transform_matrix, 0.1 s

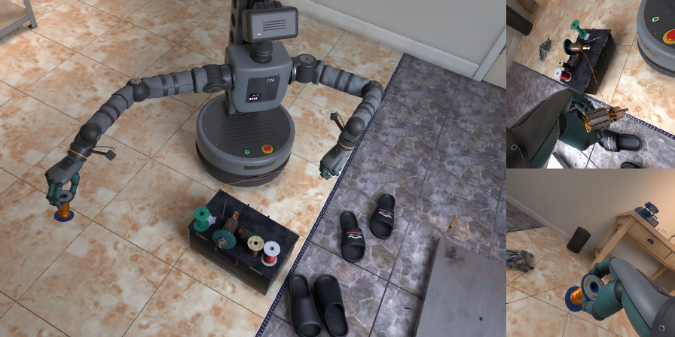R 420 -729 451, 34 -26 -90, 61 -68 42, 28, tips 15 25 123, 24 70 125, 7 65 125, -10 43 55, -22 42 50. L 437 192 377, 3 37 -93, -22 91 35, 34, tips 17 -22 125, 23 -73 125, 6 -69 125, -10 -43 56, -22 -42 51. Camera 1254 -508 1595, -57 26 -78, 29 95 11
right matrix: 0.719 0.605 0.341 0.420 0.691 -0.676 -0.258 -0.729 0.074 0.421 -0.904 0.451; gripper: 0.028; thumb: 0.015 0.025 0.123; index: 0.024 0.070 0.125; middle: 0.007 0.065 0.125; ring: -0.010 0.043 0.055; little: -0.022 0.042 0.050
left matrix: -0.974 -0.224 0.028 0.437 -0.199 0.909 0.366 0.192 -0.108 0.351 -0.930 0.377; gripper: 0.034; thumb: 0.017 -0.022 0.125; index: 0.023 -0.073 0.125; middle: 0.006 -0.069 0.125; ring: -0.010 -0.043 0.056; little: -0.022 -0.042 0.051

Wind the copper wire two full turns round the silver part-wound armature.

right matrix: 0.727 0.569 0.386 0.417 0.679 -0.680 -0.277 -0.740 0.105 0.463 -0.880 0.445; gripper: 0.013; thumb: 0.016 0.049 0.116; index: 0.022 0.055 0.121; middle: 0.006 0.052 0.119
left matrix: -0.991 -0.128 -0.045 0.415 -0.135 0.952 0.274 0.177 0.008 0.278 -0.961 0.384; gripper: 0.020; thumb: 0.018 -0.057 0.112; index: 0.021 -0.054 0.120; middle: 0.006 -0.053 0.119; ring: -0.011 -0.043 0.056; little: -0.021 -0.041 0.052
